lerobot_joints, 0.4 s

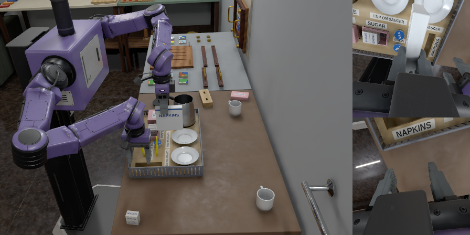R joints 42 79 122 135 -74 -103 -6, 351 -271 126, 0 0 -100, 100 4 0, 56. L joints 104 1 81 86 -45 -99 121, 423 -103 237, 0 0 -100, 14 -99 0, 20. Torso joints 764. Base. Camera 651 -1191 937, -14 82 -56, 99 13 -5
{"right_j1.pos": 41.8, "right_j2.pos": 78.9, "right_j3.pos": 122.5, "right_j4.pos": 135.2, "right_j5.pos": -74.3, "right_j6.pos": -102.9, "right_j7.pos": -5.8, "right_grip.pos": 60, "left_j1.pos": 103.7, "left_j2.pos": 1.3, "left_j3.pos": 80.7, "left_j4.pos": 86.2, "left_j5.pos": -45.2, "left_j6.pos": -98.8, "left_j7.pos": 120.9, "left_grip.pos": 22, "t1.pos": 764.5, "forward.pos": 0.0, "left.pos": 0.0, "turn_left.pos": 0.0}

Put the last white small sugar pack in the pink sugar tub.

{"right_j1.pos": 36.5, "right_j2.pos": 94.7, "right_j3.pos": 120.8, "right_j4.pos": 126.0, "right_j5.pos": -76.8, "right_j6.pos": -82.4, "right_j7.pos": -32.8, "right_grip.pos": 60, "left_j1.pos": 104.6, "left_j2.pos": -12.1, "left_j3.pos": 81.5, "left_j4.pos": 81.2, "left_j5.pos": -44.1, "left_j6.pos": -97.4, "left_j7.pos": 127.8, "left_grip.pos": 21, "t1.pos": 764.2, "forward.pos": 0.2, "left.pos": 0.0, "turn_left.pos": 0.0}
